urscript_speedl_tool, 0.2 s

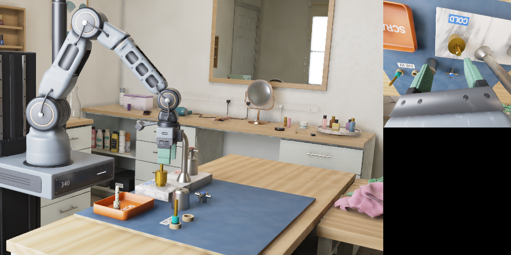R -62 325 1445, 0 100 0, 18 0 98, 67. Base. Camera 470, 1 15 99, 100 -5 0

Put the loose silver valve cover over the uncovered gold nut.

speedl(in_tool([-0.101, -0.112, 0.049, 0.04, 0.01, 0.68]), a=5)
rq_move(72)
set_base([0.000, 0.000, 0.00])
